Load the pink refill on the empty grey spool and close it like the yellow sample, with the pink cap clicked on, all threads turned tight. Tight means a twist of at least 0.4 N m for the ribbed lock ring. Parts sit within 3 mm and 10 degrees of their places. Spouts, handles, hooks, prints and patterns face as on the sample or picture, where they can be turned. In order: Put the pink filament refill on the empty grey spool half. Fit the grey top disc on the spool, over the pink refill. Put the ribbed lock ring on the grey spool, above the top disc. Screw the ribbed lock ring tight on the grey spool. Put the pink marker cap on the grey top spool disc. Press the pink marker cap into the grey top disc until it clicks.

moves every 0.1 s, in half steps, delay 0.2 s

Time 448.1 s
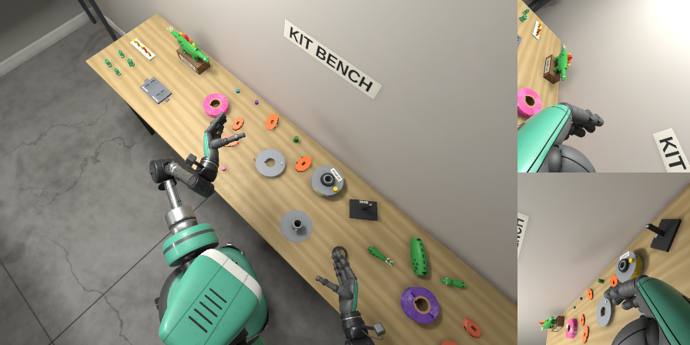C568 R556721263433496574566543562096t515488623i521606624m504606625r487607622l472604602e550784171 L479690370577492563560476424096t515512623i521394624m504394625r487393622l472396602e408746354

hold
B499502499
B497509498
B494518495
B491527493
L492502508 B489535490
R495498504 B487542489
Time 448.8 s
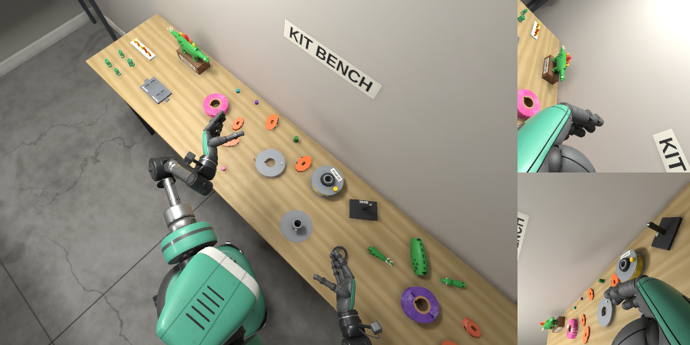C568 R552721266434496575566543561096t515488623i521606624m504606625r487607622l472604602e544784174 L476689374578492562559477423096t515512623i521394624m504394625r487393622l472396602e404746359

B486546487
B485549487
B484550486
B484550486
B485547487
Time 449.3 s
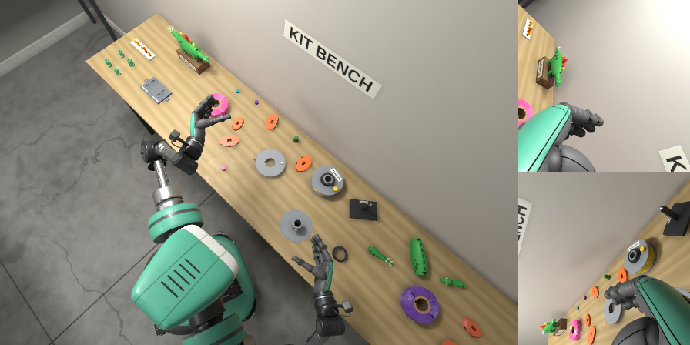C568 R535721280437496578569543558096t515488623i521606624m504606625r487607622l472604602e524784188 L465690392581492559556476420096t515512623i521394624m504394625r487393622l472396602e393746380

B487543488
B488537490
B491530492
B493521494
B496512496
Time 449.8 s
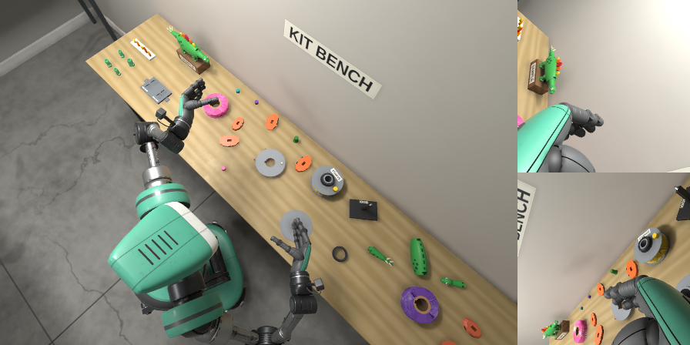C568 R521721293440496580572543555096t515488623i521606624m504606625r487607622l472604602e507784201 L456690407583492555552476418096t515512623i521394624m504394625r487393622l472396602e384746398

hold
hold
hold
hold
hold
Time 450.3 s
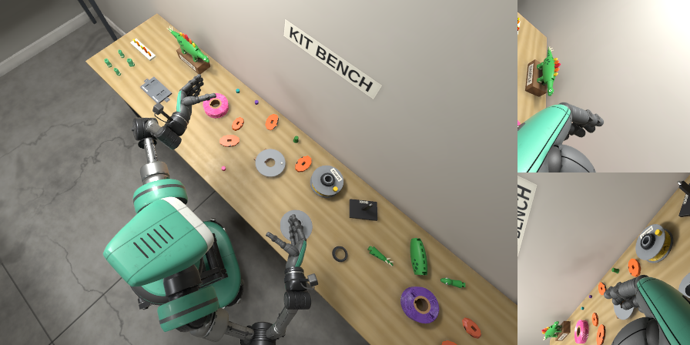C568 R520721294441496581572543555096t515488623i521606624m504606625r487607622l472604602e504784203 L455689408583492555552476418096t515512623i521394624m504394625r487393622l472396602e383746400

hold
hold
hold
Li500499500
Lt500505498i500493497m500497498r500499500
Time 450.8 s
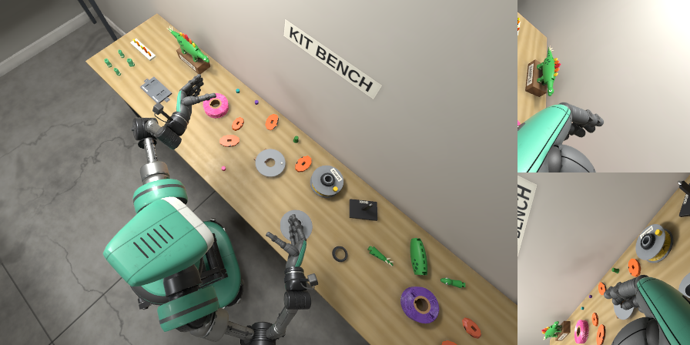C568 R520721294441496580572543555096t515488623i521606624m504606625r487607622l472604602e504784203 L455690409583492555552476418096t515512623i521394624m504394625r487393622l472396602e383746400

Lt500513493i500485492m500489494r500493496l500497498
Lt500519488i500480487m500483489r500487492l499491494
Lt500518487i500482486m500484488r500485489l498483486
Lt499512490r500485488l498483484
Lt500506494i500494494m500492493
Lt500502497r500493494l499495494
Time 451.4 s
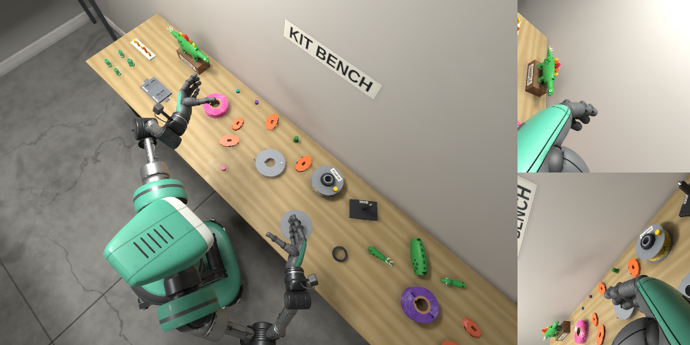C568 R520721294441496580572543555096t515488623i521606624m504606625r487607622l472604602e504784203 L455690409583492555552476418096t515533610i521374611m504376613r487379612l471383593e383746400

hold
L498500501500502500500
L498506505499506503500
L496512511497514508500
L495522519493522514500
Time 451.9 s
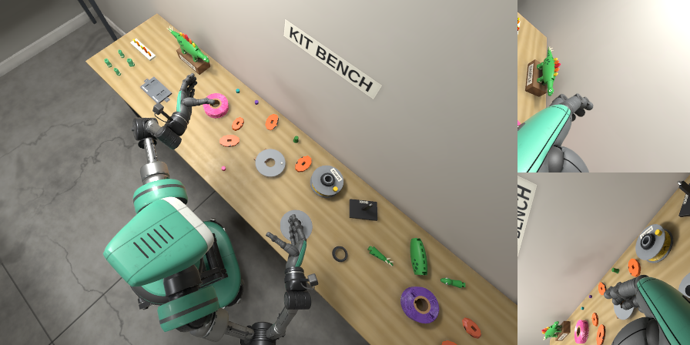C568 R520721294441496580572543555096t515488623i521606624m504606625r487607622l472604602e504784203 L455690409584492554551476417096t515536606i521370607m504370608r487369604l469375584e383748400

L493528525492528517500
L492532527493532518500
L493532529495534518500
L493534529495534519500
L493534529498534521500
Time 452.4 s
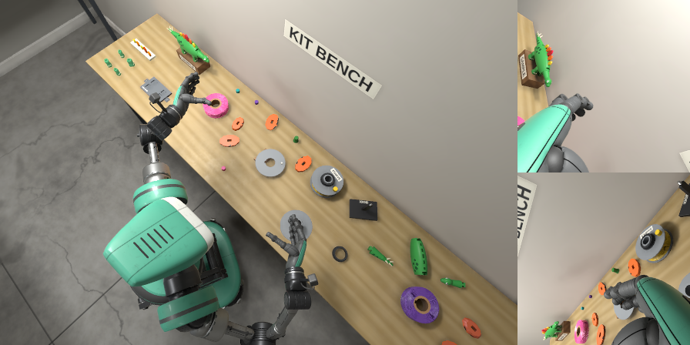C568 R520721294441496580572543555096t515488623i521606624m504606625r487607622l472604602e504784203 L454697414594507533534477409096t515536606i521370607m504370608r487369604l469375584e384764399

L493532529498534521500
L495532528500534520500
L495534528501534522500
L496534530503534521500
L496532530504534520500
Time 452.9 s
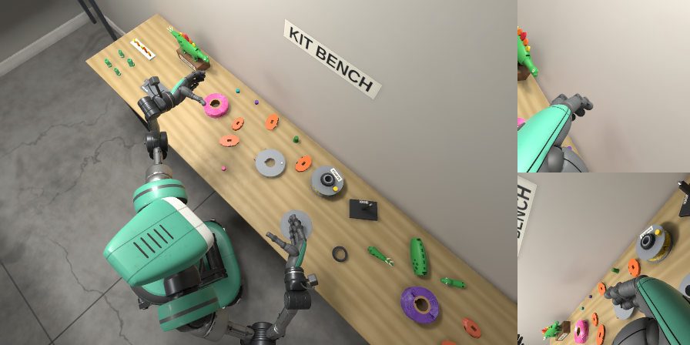C568 R520721294441496580572543555096t515488623i521606624m504606625r487607622l472604602e504784203 L453707420597524502507480402096t515536606i521370607m504370608r487369604l469375584e386773398

L495534528504534520500
L495534528507534521500
L498534529509532520500
L498534529511532519500
L497534528510534517500
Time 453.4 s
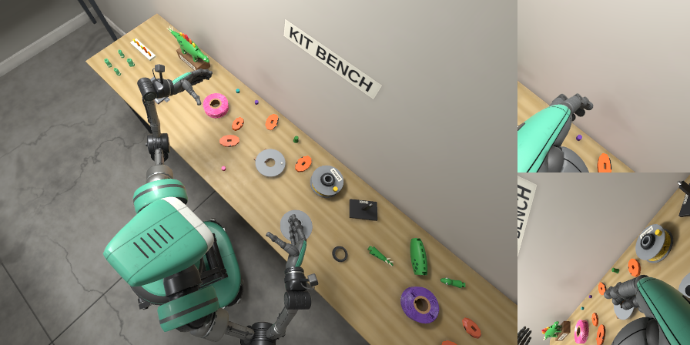C568 R520721294441496580572543555096t515488623i521606624m504606625r487607622l472604602e504784203 L451716427587542474480483404096t515536606i521370607m504370608r487369604l469375584e386774397

L497534528512534517500
L498538529514532516500
L498544531514532516500
L497552534515534515500
L496564541517534514500
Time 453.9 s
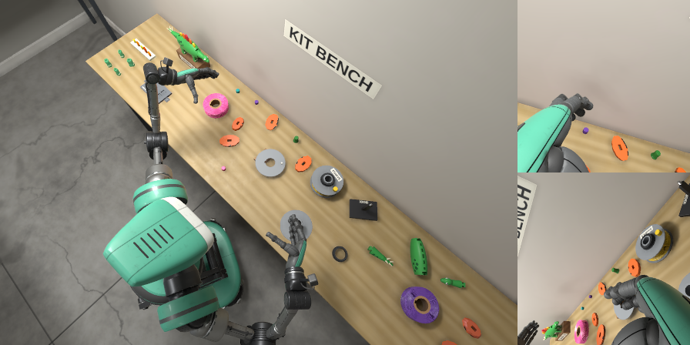C568 R520721294441496580572543555096t515488623i521606624m504606625r487607622l472604602e504784203 L450727434568558456454488412096t515536606i521370607m504370608r487369604l469375584e386770398

L494576546516532512500e493496499
L492588552516532511500
L491596554517530510500
L491598554517528508500
L492598552516526506500
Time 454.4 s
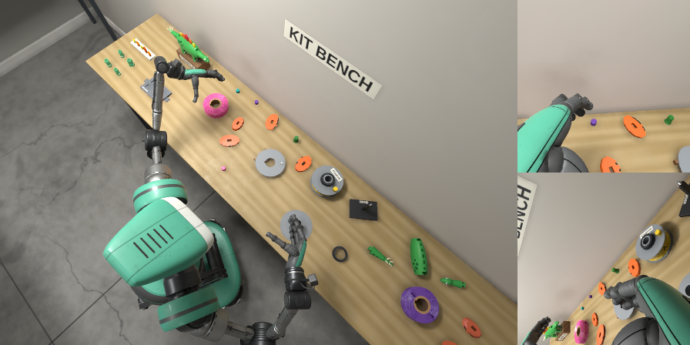C568 R520721294441496581572543555096t515488623i521606624m504606625r487607622l472604602e504784203 L448747446545572447430492429096t515536606i521370607m504370608r487369604l469375584e385769398

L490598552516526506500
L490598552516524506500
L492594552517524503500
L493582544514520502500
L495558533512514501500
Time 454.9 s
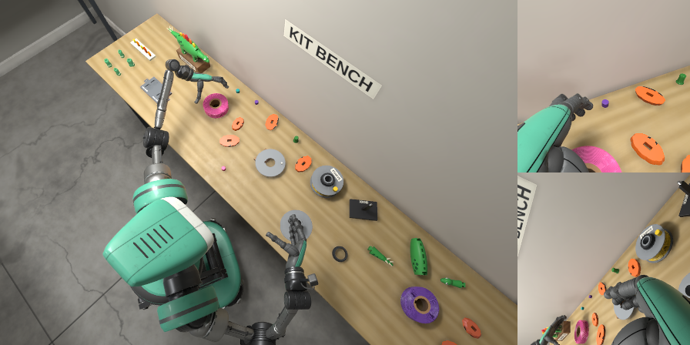C568 R520721294441496581572543555096t515488623i521606624m504606625r487607622l472604602e504784203 L445773460528581449415496447096t515536606i521370607m504370608r487369604l469375584e387765400

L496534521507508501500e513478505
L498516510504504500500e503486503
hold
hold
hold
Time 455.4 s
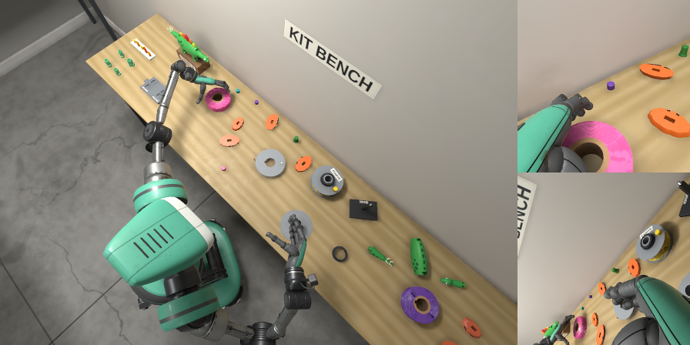C568 R520721294441496580572543555096t515488623i521606624m504606625r487607622l472604602e504784203 L444785466523585452410499455096t515536606i521370607m504370608r487369604l469375584e390760402

hold
L502492484
L502484469
L496480462
L496480460
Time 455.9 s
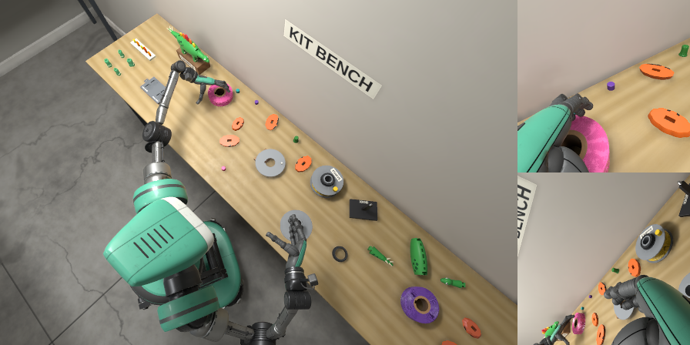C568 R520721294441496580572543555096t515488623i521606624m504606625r487607622l472604602e504784203 L444784464523585452410499455096t515536606i521370607m504370608r487369604l469375584e386763400

L497480464
L498488477
hold
hold
hold
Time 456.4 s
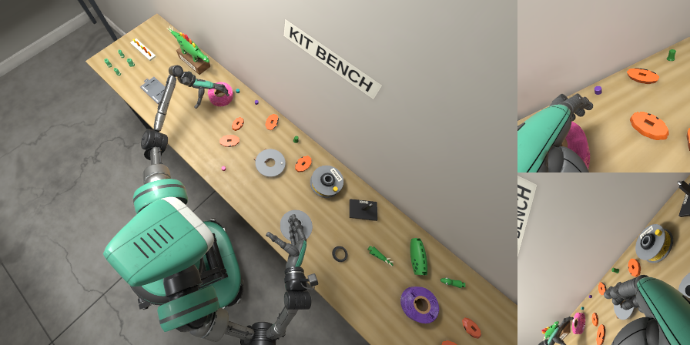C568 R520721294441496580572543555096t515488623i521606624m504606625r487607622l472604602e504784203 L443780456523585453411499455096t515536606i521370607m504370608r487369604l469375584e383770398

R497492499e498488490 L500490500
R495474498e491462475 L497474499499500498500e511488500
R494456496501500497500e486436469 L497456499e517476499
R496446495e485428472 L497446499e517464499
R499448498e487432480 L499448498e513458499
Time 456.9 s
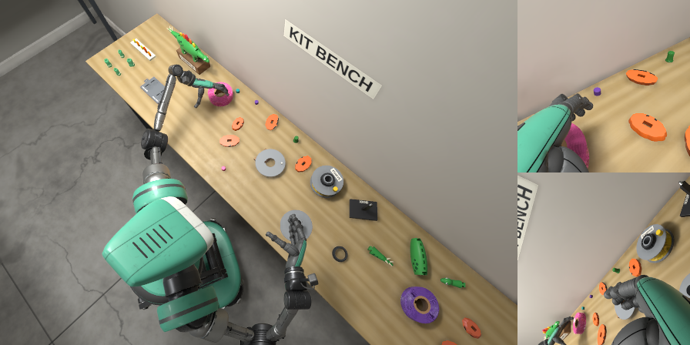C568 R520717294441496580572543555096t515488623i521606624m504606625r487607622l472604602e503777199 L443776456524584452411499455096t515536606i521370607m504370608r487369604l469375584e385767398

R503458501e486440482 L502458499e510460498
R503466503e484446483 L503464501e509462496
R505478502499500503500e479454483 L503476501e511468495
R504492500e483468486 L503492501501500502500e511480495
Le507494497
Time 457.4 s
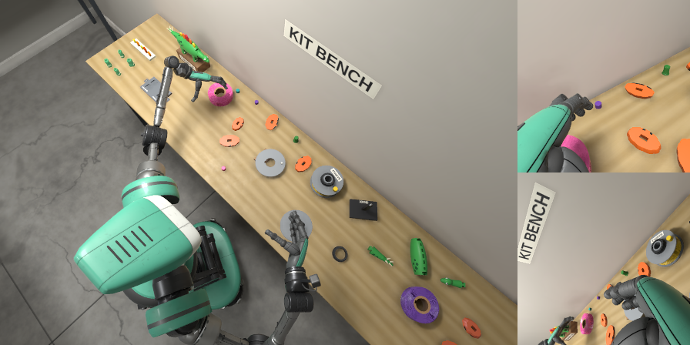C568 R519705294441496580572542555096t515488623i521606624m504606625r487607622l472604602e499761194 L443764456523584452411499455096t515536606i521370607m504370608r487369604l469375584e388757397

R503504501
hold
L500496500
L498496501
L497502508499494498500
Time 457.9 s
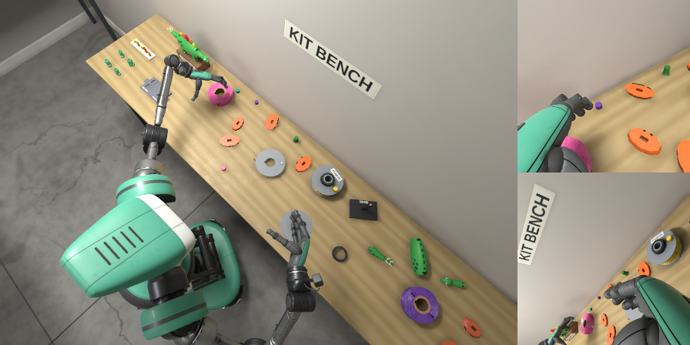C568 R520705294440496580572543555096t515488623i521606624m504606625r487607622l472604602e498760193 L444765456523585452411498455096t515536606i521370607m504370608r487369604l469375584e389756397

L498512516497486497500
L501522526494478496500
L500528535493470494500
L500530539492468492500
L498530540492466492500
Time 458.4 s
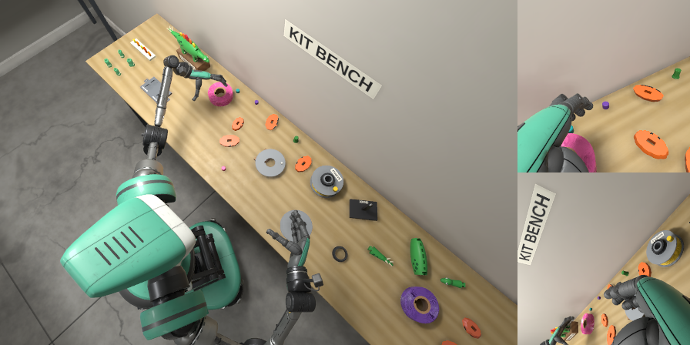C568 R520705294441496580572543555096t515488623i521606624m504606625r487607622l472604602e498760193 L444768460530583453416499445096t515536606i521370607m504370608r487369604l469375584e389758396

L500532539492466492500
L500532539494466492500
L500532539494466492500
L500532539496466491500
L501530537496468491500
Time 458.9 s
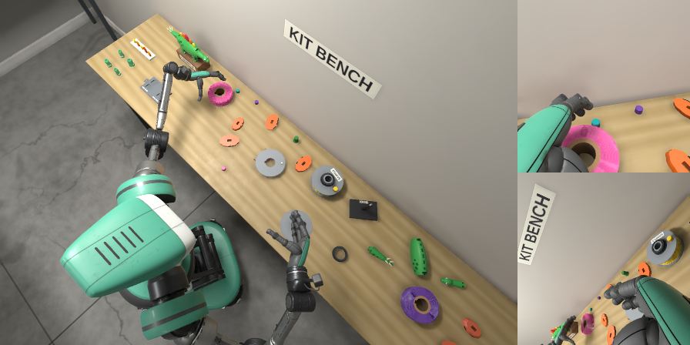C568 R520705294441496580572543555096t515488623i521606624m504606625r487607622l472604602e498760193 L444776471550576459437500422096t515536606i521370607m504370608r487369604l469375584e390763394

L502528534496470491500
L501520526497478493500
L501514517498484496500
hold
hold
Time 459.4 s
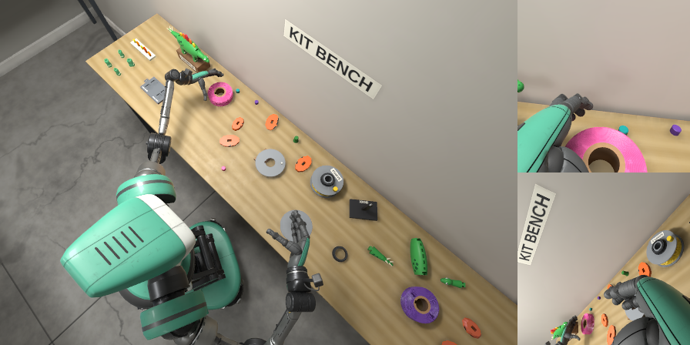C568 R520705294441496580572543555096t515488623i521606624m504606625r487607622l472604602e498760193 L445783480565571471458500409096t515536606i521370607m504370608r487369604l469375584e391768392

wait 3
L500498500
hold
hold
L506516499
L513532501
R500500500 L519542498
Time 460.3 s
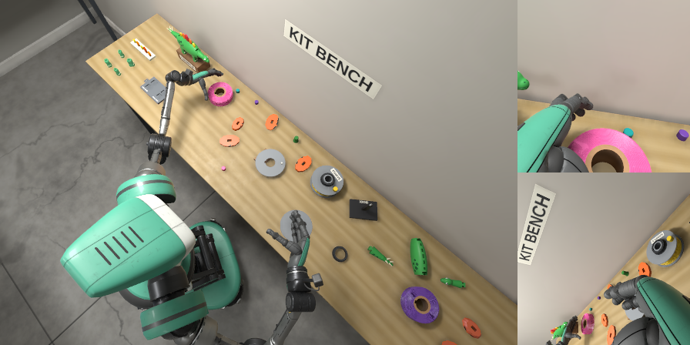C568 R520705294441496580572543555096t515488623i521606624m504606625r487607622l472604602e498760193 L445783481565571472461500408096t515536606i521370607m504370608r487369604l469375584e391768391

L518538496
L515534494
L511528495
L505518496
hold
